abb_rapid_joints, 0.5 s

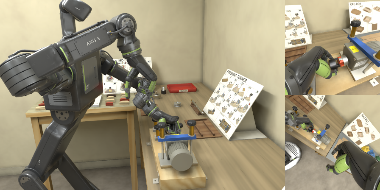R joints 127 68 -99 111 104 -93 27, 386 -301 1168, -33 -10 -94, 90 27 -34, 26, tips 15 18 124, 15 75 126, 7 44 74, -10 40 66, -22 39 60. L joints 53 19 -81 110 7 -76 115, 472 -74 908, 21 -53 -82, -96 -27 -7, 20, tips 14 -22 124, 15 -70 125, 7 -45 63, -10 -43 56, -22 -42 51. Torso joints 451. Base. Camera 569 -1030 1407, -21 93 -29, 98 21 -5
T_ROB_R: MoveAbsJ [126.6,68.1,-98.7,111.0,104.0,-93.5,27.0], vmax, fine, tool0;
T_ROB_R: g_MoveTo 26.2;
T_ROB_R: Set_thumb [15.0,18.4,124.2];
T_ROB_R: Set_index [14.8,75.4,125.8];
T_ROB_R: Set_middle [6.6,43.9,73.9];
T_ROB_R: Set_ring [-9.8,40.0,65.8];
T_ROB_R: Set_little [-21.5,38.8,59.6];
T_ROB_L: MoveAbsJ [52.9,18.9,-81.0,109.6,7.2,-76.3,115.0], vmax, fine, tool0;
T_ROB_L: g_MoveTo 20.2;
T_ROB_L: Set_thumb [13.7,-21.9,124.2];
T_ROB_L: Set_index [14.7,-69.5,125.2];
T_ROB_L: Set_middle [6.7,-44.6,63.0];
T_ROB_L: Set_ring [-10.3,-43.0,55.6];
T_ROB_L: Set_little [-21.9,-41.5,50.9];
Set_torso [450.6];
Set_base [0.0,0.0,0.0];

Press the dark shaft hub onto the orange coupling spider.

T_ROB_R: MoveAbsJ [126.7,68.0,-98.7,111.0,104.1,-93.5,27.2], vmax, fine, tool0;
T_ROB_R: Set_thumb [15.2,18.5,124.2];
T_ROB_R: Set_index [14.8,75.2,125.8];
T_ROB_R: Set_middle [6.6,43.8,73.5];
T_ROB_R: Set_ring [-9.8,40.0,65.5];
T_ROB_R: Set_little [-21.4,38.8,59.6];
T_ROB_L: MoveAbsJ [52.6,20.4,-80.7,111.3,7.3,-76.3,114.9], vmax, fine, tool0;
T_ROB_L: g_MoveTo 4.7;
T_ROB_L: Set_thumb [18.4,-47.9,117.1];
T_ROB_L: Set_index [18.8,-44.5,117.0];
T_ROB_L: Set_middle [6.7,-44.2,63.1];
T_ROB_L: Set_ring [-10.5,-43.3,55.4];
T_ROB_L: Set_little [-21.4,-41.5,50.9];
Set_base [0.0,0.1,0.0];
